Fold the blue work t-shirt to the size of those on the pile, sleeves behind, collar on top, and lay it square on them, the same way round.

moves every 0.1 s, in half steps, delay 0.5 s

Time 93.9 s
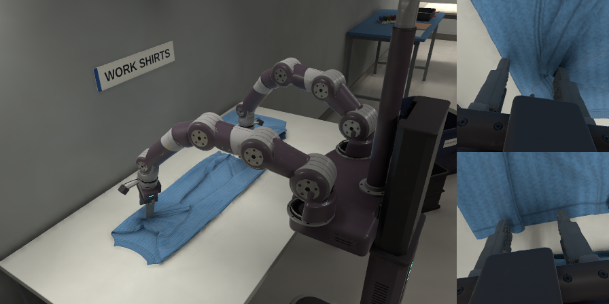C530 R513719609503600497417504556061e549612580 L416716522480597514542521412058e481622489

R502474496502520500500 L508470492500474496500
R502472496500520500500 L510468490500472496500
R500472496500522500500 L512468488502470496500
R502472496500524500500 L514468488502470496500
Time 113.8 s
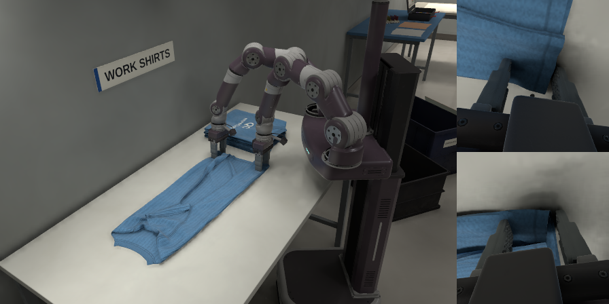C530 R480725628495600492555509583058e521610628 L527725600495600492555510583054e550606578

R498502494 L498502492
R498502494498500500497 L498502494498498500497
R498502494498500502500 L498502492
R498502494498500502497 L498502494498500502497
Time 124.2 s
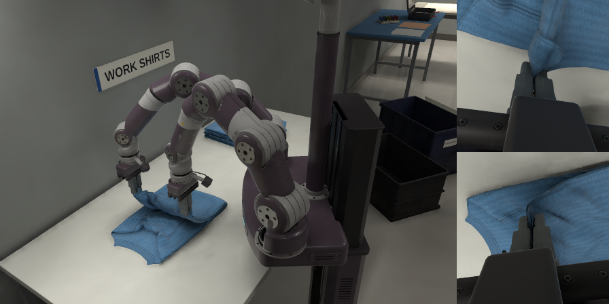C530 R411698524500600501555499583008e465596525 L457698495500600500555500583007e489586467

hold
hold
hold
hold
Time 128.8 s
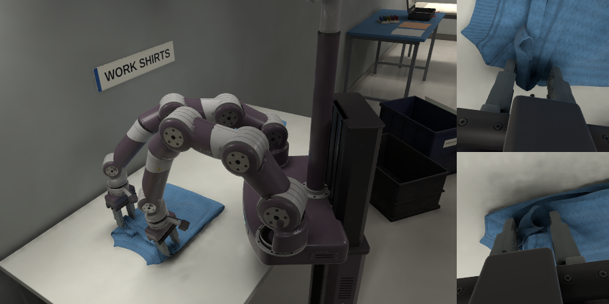C530 R402719510501600501556499583043e454617517 L444719477512598518554478581042e469602454

R492500484494500504500 L490500484492500504500
R490500484494500504500 L492500484492500504500
R490498484494500504500 L492500484492500506500
R492498484496500504500 L490500484492500506500
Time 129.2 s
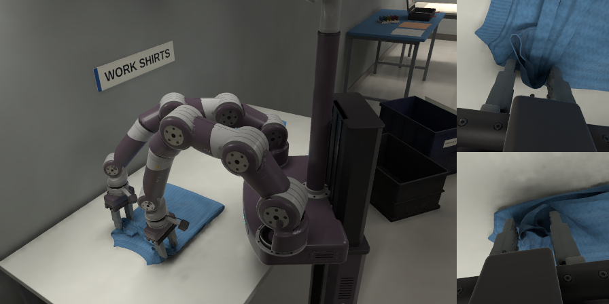C530 R400719507497600495555505583043e454617517 L443719474508599512555486582042e469601455

R492498484494500504500 L490500484494500504500
R492498482494500504500 L490500484494500504500
R490498484494500504500 L492500486492500506500
R490498484494500504500 L492500486492500506500
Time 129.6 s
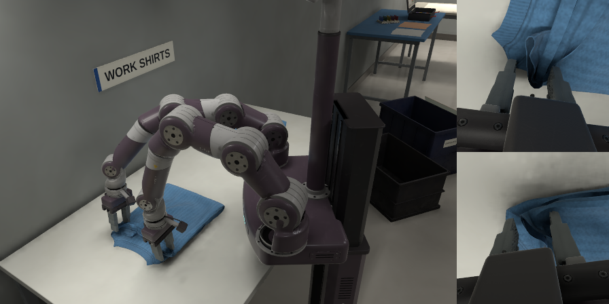C530 R398719503494599490555511583043e454618516 L440719471504600506555493583042e468601455

R492500484494500504500 L492500484492500504500
R494500484496500504500 L490500484492500504500
R494498484496500504500 L490500486494500506500
R496498490496500502500 L496500490
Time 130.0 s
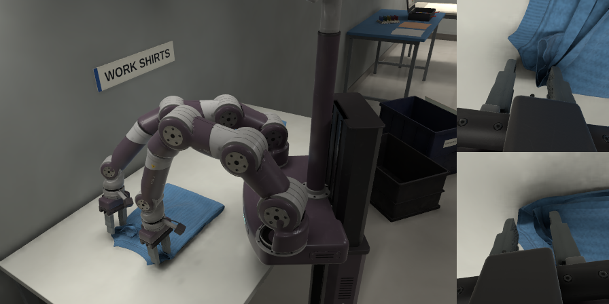C530 R396719500492599487555515582043e454619516 L438720467501600502556498583042e468601455

hold
L502498500
hold
hold
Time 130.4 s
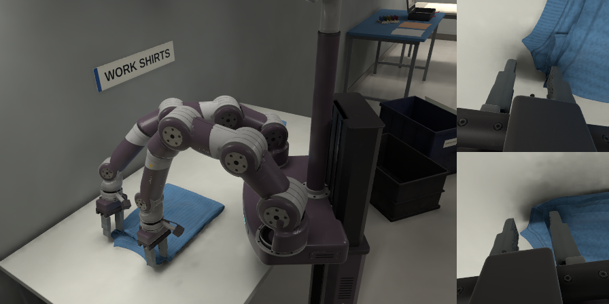C530 R393719496489598483554521581043e453621515 L435720464497600495555506583042e468602455

hold
R502494500 L502494500
R502482500e498486500 L502482500e496486502
R502466500e498470500 L502468500e496470502
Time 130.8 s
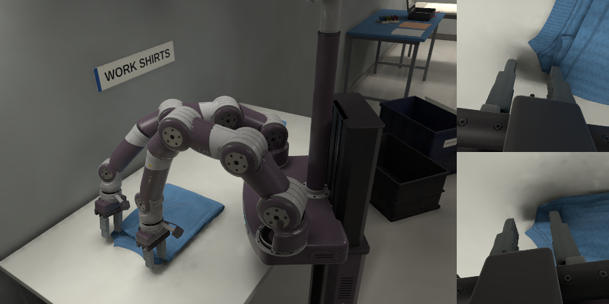C530 R392719495488597481554522581043e453621515 L434720463495600494555508583042e468602454

R502452498e498460500 L502454500e498460502
R502446500e500454500 L502446500e502452500
R502444500e500452500 L502444500e502450500
R502452500e500458500 L502452500e498456500
R502456500e498462500 L502456498e498460500
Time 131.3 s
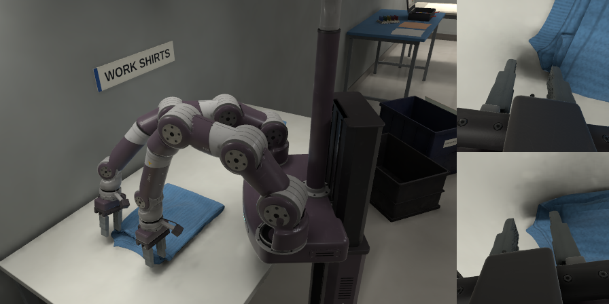C530 R392717495488597481554522581043e453619515 L434717463495600494555508583042e468600454

R502460500e498464500 L502462498e496464500
R502472500e496472500 L502472500e492472504
R502486498 L502486500
hold
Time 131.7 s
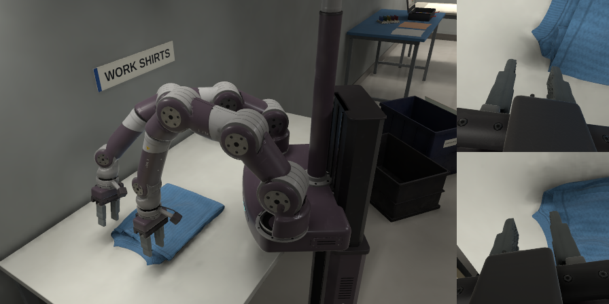C530 R392705495488597481554522581043e454609515 L434706463495600494555508583042e468589454

R502498500
hold
hold
B501501500
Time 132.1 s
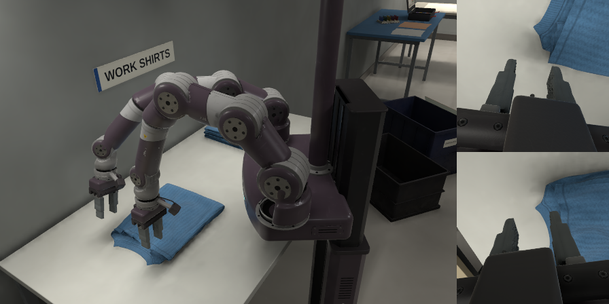C530 R392698495488597481554522581043e453600515 L434699463495600494555508583042e468581455

B506508500
B514520500
B521529500
B523531500
B518525500
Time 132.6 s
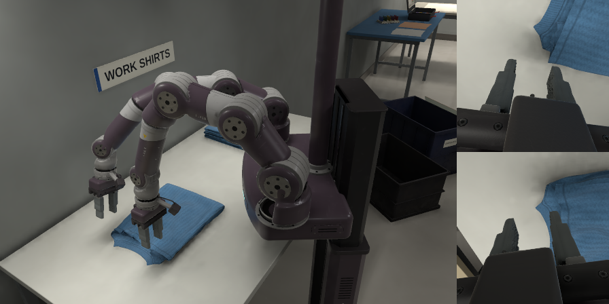C530 R392698495488597481554522581043e453600515 L434699463495600494555508583042e468580455

B509512500
hold
hold
L504496506498500500500
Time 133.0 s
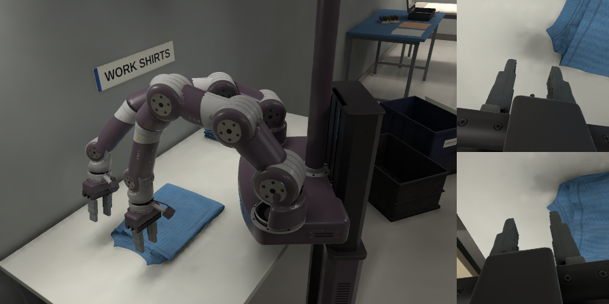C530 R387698488488597481554523581043e447600507 L429699456495600493555508583042e462581447

hold
hold
hold
hold
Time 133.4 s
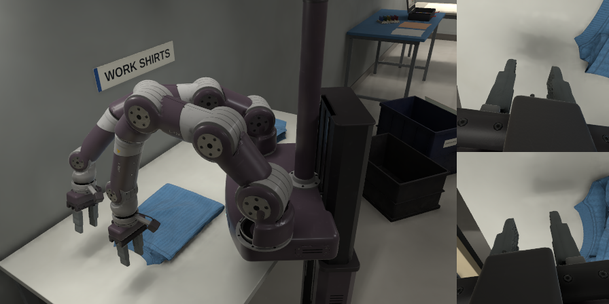C530 R381698480488598481554522581043e443599501 L423699448496600494555507583042e457580441

hold
hold
R508502510502500498522 L508502510502500500524
R514506518506500496500 L516506520504500498500
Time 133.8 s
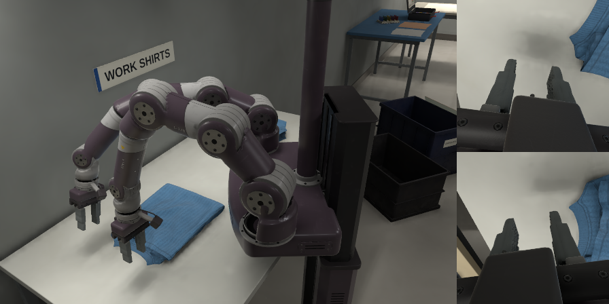C530 R382698482488597481554522581043e443600501 L424699449496600493555508583042e457581441

R520508526508500496500 L522508528504500496500
R524510532510500494500 L526508532506500496500
R526514536512500492500 L528512536506500496500
R526520536512500492500 L528516536508500496500
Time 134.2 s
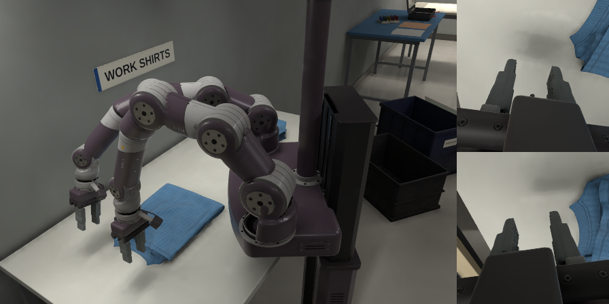C530 R382698481488597481554522581043e443600501 L424699449496600493555508583042e457580441

R526524534512500492500 L528522534510500496500
R524526532514500492500 L526524532508500494500
R522528528514500492500 L522526530508500494500
R520528524514500492500 L522530526510500494500
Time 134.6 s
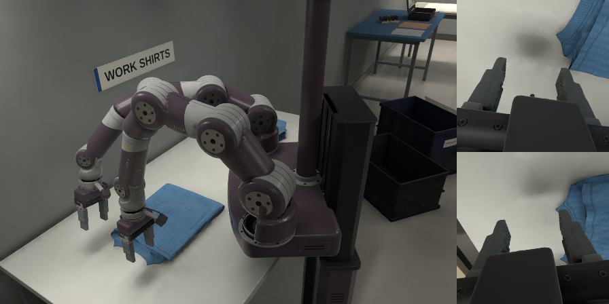C530 R385700487492599486555516582065e443599502 L428701455498600497555504583066e458581444

R516530520514500492500 L518530520510500496500
R512530516514500492500 L514530516508500496500
R512530510512500492500 L512530510508500496500
R508528508510500494500 L508526508508500496500
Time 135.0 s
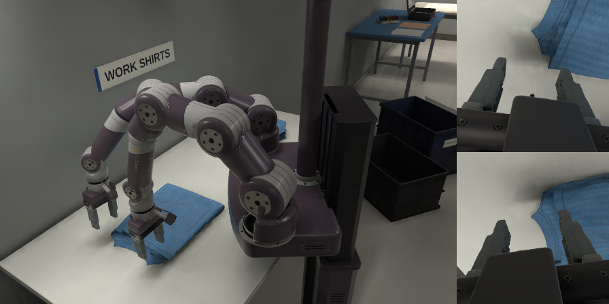C530 R390706495498600496555505583065e442601503 L434706463502600502555497583066e458585448

R506524506508500496500 L506522506506500496500
R506518502508500498500 L504518502504500498500
R504508500
hold
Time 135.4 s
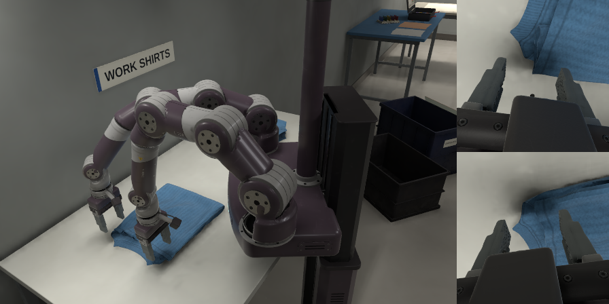C530 R394713499504600506555493583065e441608502 L438713468506599508555490583066e457591450

L502498500
hold
hold
hold
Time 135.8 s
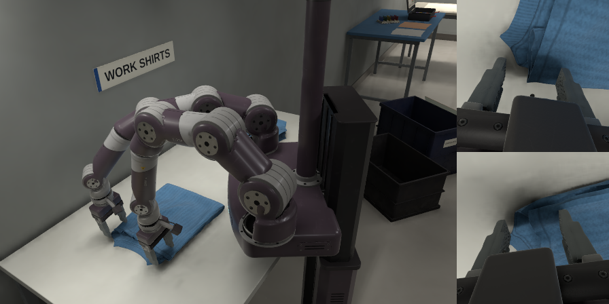C530 R395719501508599513555485582065e440614501 L438719469509599513555485582066e455597450

R502498498
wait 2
R502498498500500498500
R502502500 L502504500
R502508500 L500510502
R502512500 L500512502
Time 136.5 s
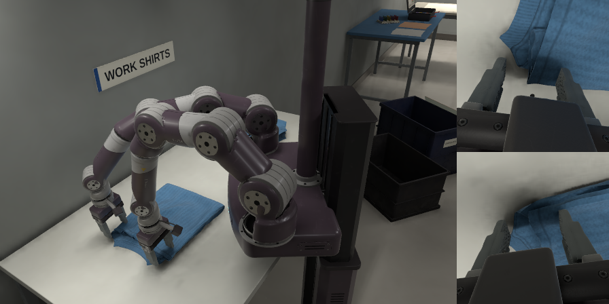C530 R395719501508599513555485582065e440614501 L439719469508599513555485582066e455597450

R502514500 L500512502
R504514502 L502512500
R504512502 L502510500
R504506500 L502506500
R504504500 L502504500
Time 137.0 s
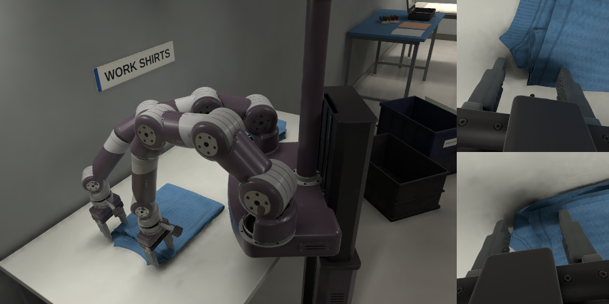C530 R395720501509599513555484582065e440616501 L439720469509599513555485582066e455598450

R502504500 L502502500
R502504500 L502502500
L502504500
hold
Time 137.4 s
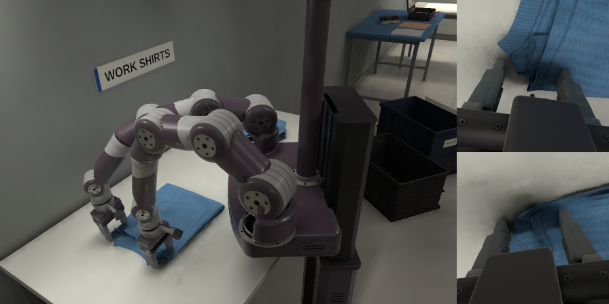C530 R395723501509599513555484582065e439619501 L438723470509599513554485582066e455601451

hold
L502502500
L502502500502502498500
hold
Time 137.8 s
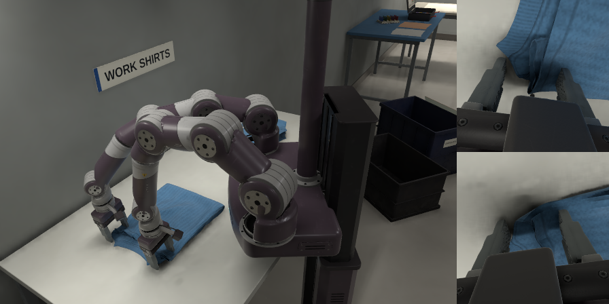C530 R395724501509599513555484582064e439620501 L438724470508599513555485582066e454602451

hold
R502504502500500498497 L502502500500500500497
hold
R504502502502500500497 L502502502502500498497
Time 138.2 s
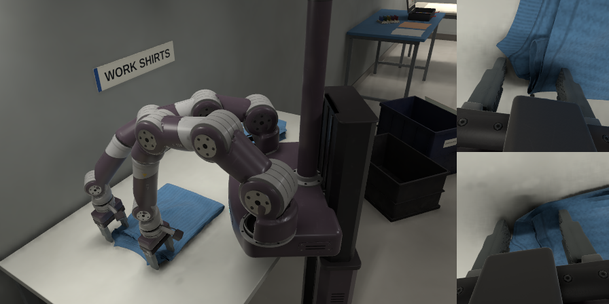C530 R395724501509599513555485582064e439620501 L438724470508599513555485582066e454602451

R504502504 L504502502
R504502504502500498497 L504502502502500498497
R506502504 L504502504
R504502504502500498497 L504502504500500500497
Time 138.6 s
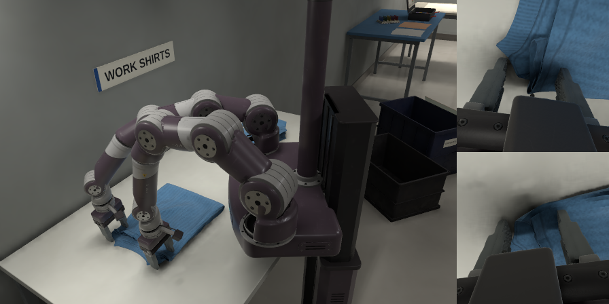C530 R395724501509599512555485582061e439620501 L438724470508599513555485582063e454602451

R506502504
R504502504500502500497 L504500504502500498497
R506502504 L504500504
R504502504502500498497 L502502504502500498497
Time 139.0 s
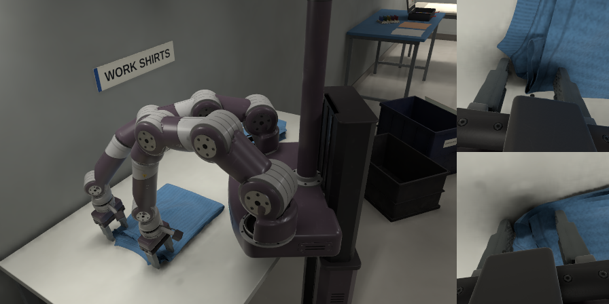C530 R395724501509599513554484582056e439620501 L439724470509599514555483582059e454602451

R504502504 L502502504
R504502504502500500497 L502502504502500500497
hold
R504502504502500498497 L502500504502500500497
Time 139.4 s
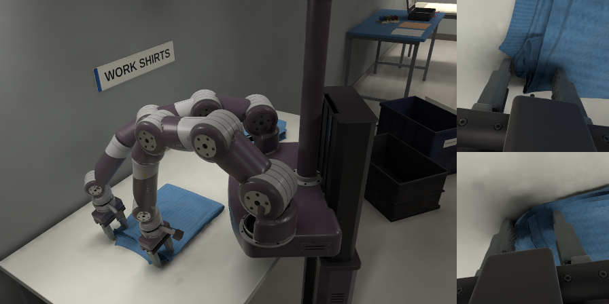C530 R396724502509599514555484582050e439620501 L439724471510599514554483582053e455602451

L504500504
R504502504500500500497 L504502504500502498497
hold
R504502504502500500497 L502500504502500500497
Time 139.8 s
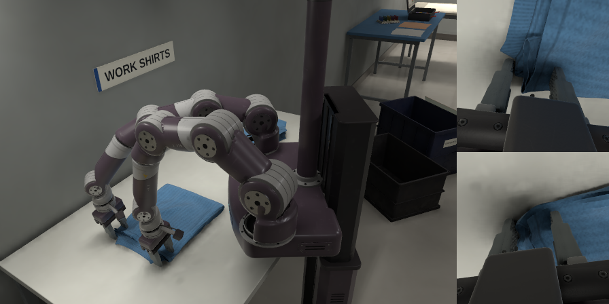C530 R396724502510598515554482582045e439620501 L439724471510598515554482582048e455602451

R504502504 L504502504
R504502502502500498497 L504502502502500500497
R504502504 L504500502
R504502504500500500497 L502502502500500498497
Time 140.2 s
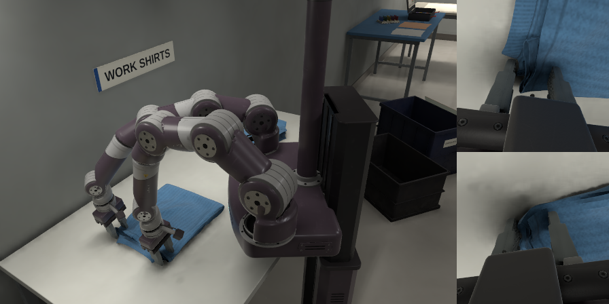C530 R396724503511598515554482582040e439620501 L440724472511598515555481582043e455602451

L502502504
R504502502500502500497 L502502502502500500497
R504502502 L504502502
R504504502502500500497 L504500502500500500497
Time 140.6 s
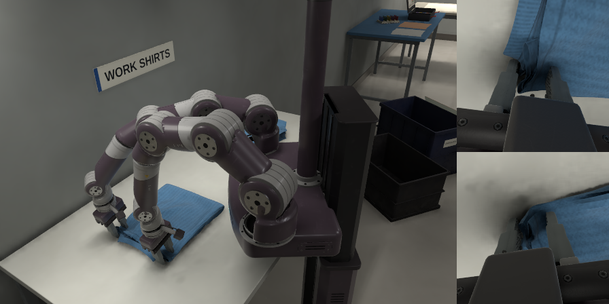C530 R397724503511598516554480582035e439620501 L440724472511598516554480582038e455603451

R504502504
R504502502500500498497 L502502502500500500497
R504504502 L502502502
R504502504502500500497 L504502502500500500497
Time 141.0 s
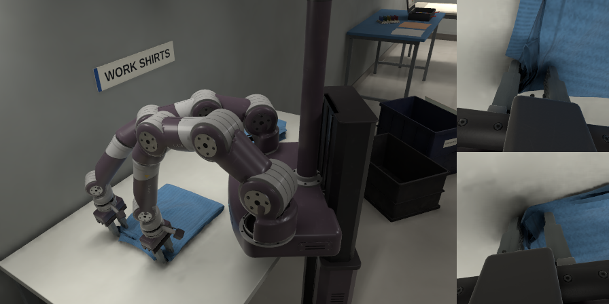C530 R397724504512598516554480582030e439620501 L440724473512598517554479581033e455603451

hold
R504504502500500500497 L504502500500500498497
R504502502 L504502502
R504502504 L504502502500500500497
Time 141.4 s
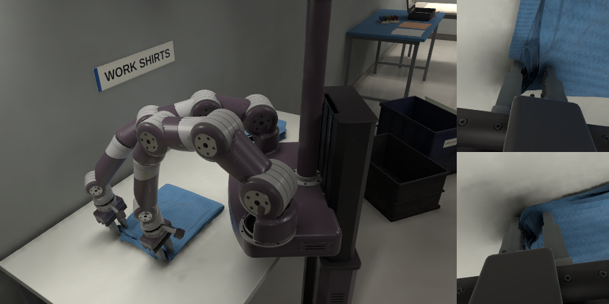C530 R397724504513598517554479581027e439620501 L441724473512598518554479581028e455603451

R504504504502500500497 L504502502502500500500
R504502502 L504502502502500500497
R504502502500500500497
R504504504500500500500 L504504500500500500497
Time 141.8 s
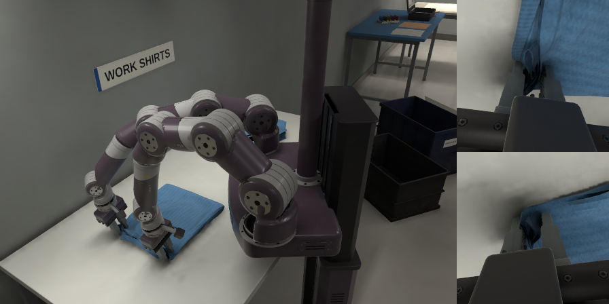C530 R398724505513598518554478581024e439620501 L441724474513597518554478581024e455603451

R504504504500500500497 L504502502
R504502502 L504502502500500498500
R504502502502500500500 L504502502500500498497
R504504504502500500497 L504502502
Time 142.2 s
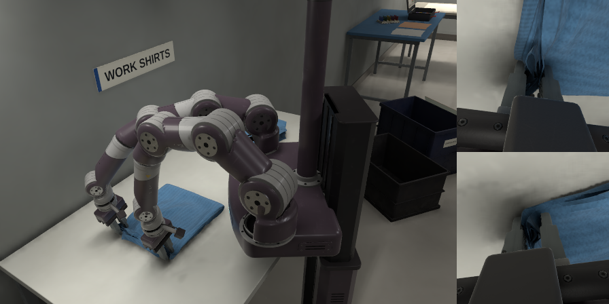C530 R398724505513597519554477581021e439620501 L441724474513597520554477581020e456603451

hold
R504502504 L504502502
R504502502500500498500
R504504502500500498497 L504502500500500500497
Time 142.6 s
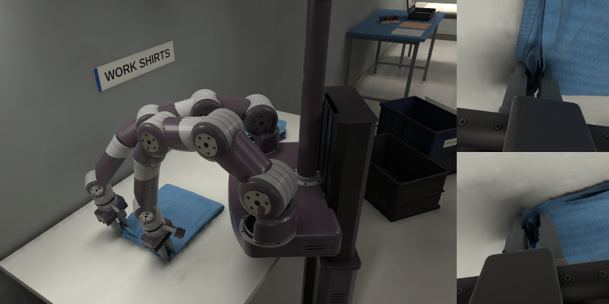C530 R398724506513597519554477581020e439620502 L441724475513597520554476581018e456603451

hold
hold
hold
R502502500
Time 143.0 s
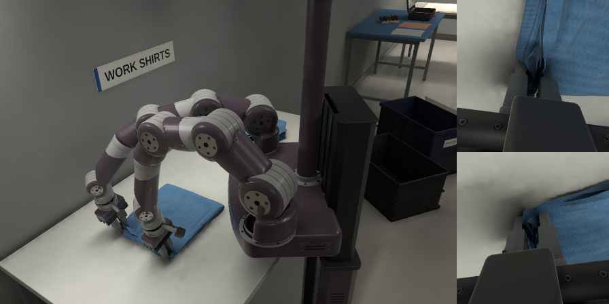C530 R398723506514597520554476581018e439619501 L442724475513597520554476581017e456603451

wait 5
R504502502500500502492 L504504500500500498493
hold
R502504500500500500494
L502504498498500500495
hold
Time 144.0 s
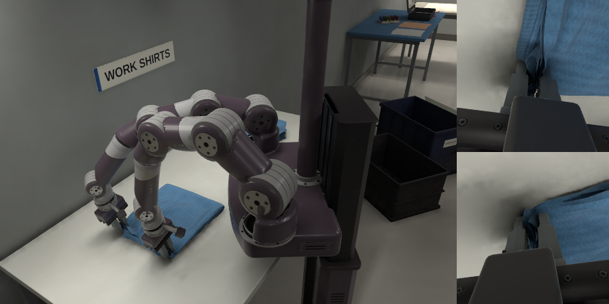C530 R398723506514597520554475581017e439620501 L442724475513597520554476581016e456603451

hold
R502504500500500500495
L502504498500500500495
hold
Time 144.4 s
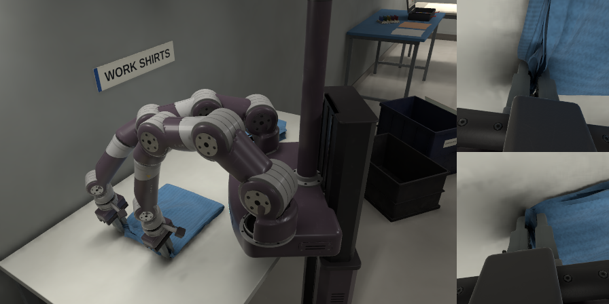C530 R399723506514597520554476581012e439620501 L442723475514597521554475581013e456603451

hold
hold
L504504498498500500496
R502502500498500502500 L504502500
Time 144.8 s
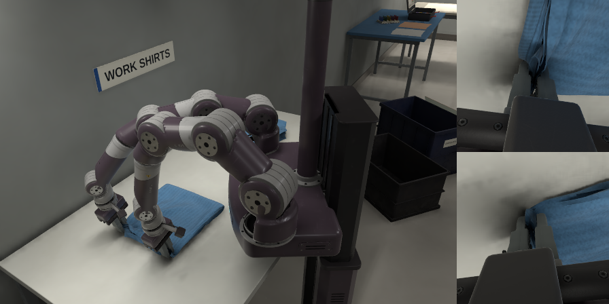C530 R399723506515597520554475581012e439620501 L442723475514597520554475581011e456603451

R502496502496500504500 L504494500496500502500
R504488504496500506500 L504486500494500502500
R504480504496500506500 L506480504494500502500
R504474506496500504492 L506474506494500504500
R504468508496500504500 L506468506494500504496
R506464508494500504500 L508466506494500504500
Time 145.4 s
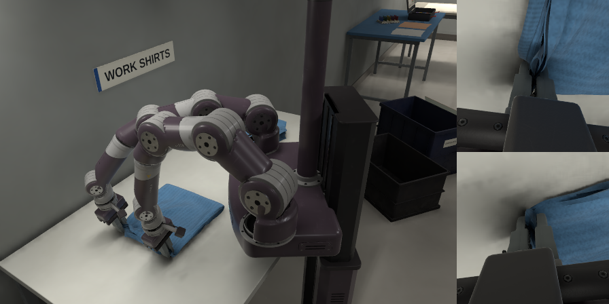C530 R399723506514597520554475581012e439619501 L442723476514597521554475581010e456603451

R508464508494500504500 L508464508494500504500
R508462510494500504500 L508466510494500504500
R508462510494500504500 L508466510494500504500
R510466510494500504500 L510466510494500504500
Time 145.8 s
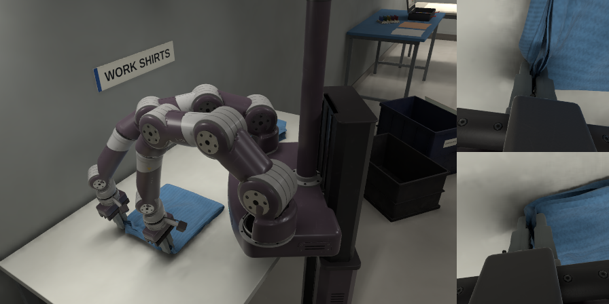C530 R399719507511598517554480582009e440613503 L443719476511598517554480582009e458598453

R510468510494500504500 L510466512494500504500
R508468512494500504500 L510470510494500504500
R508472510494502504500 L508474510494500504500
R508476508494502502500 L506478510494500502500
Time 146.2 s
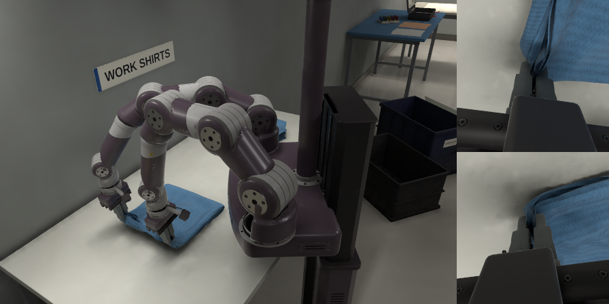C530 R401712509507599512555486583009e442603506 L444712478508599512555486583008e461590456

R508480506496500502500 L508482506494500502500
R504486504 L506486504
hold
R502498500
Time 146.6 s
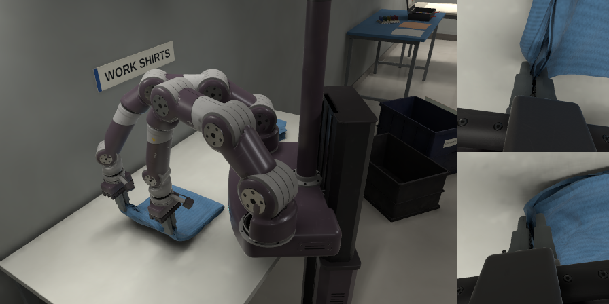C530 R402705511504600508555491583009e445595509 L446705481505600508555491583008e466584459

hold
hold
R504492500498502502500 L504494500500502502500
R506486502496502502500 L504490500500504502500
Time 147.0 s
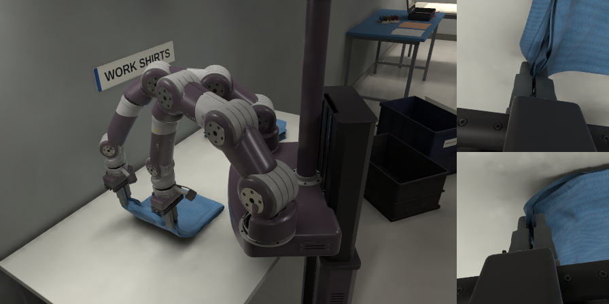C530 R404701514502600504555495583009e447590512 L447700483503600504555496584008e468581460

R506482504 L504486500498504502500
R506482506496502502500 L504482502496502502500
R506482506 L504480502496502502500
R508480506496502502500 L504480502496504504500
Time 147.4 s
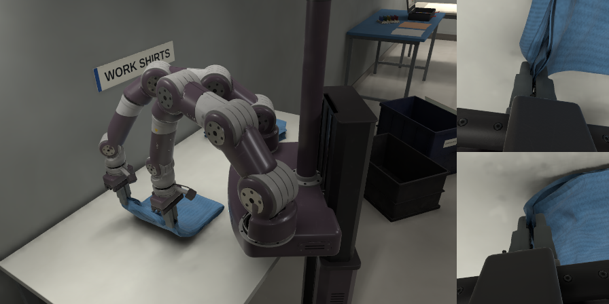C530 R404701514502600504555495583009e447590512 L447700483503600504555495583008e468581460

R508478506496504504500 L504480502496504504500
R508476508496504504500 L504478502496504504500
R510474508494504504500 L504476502494504504500
R508472508494506504500 L506474502494504504500
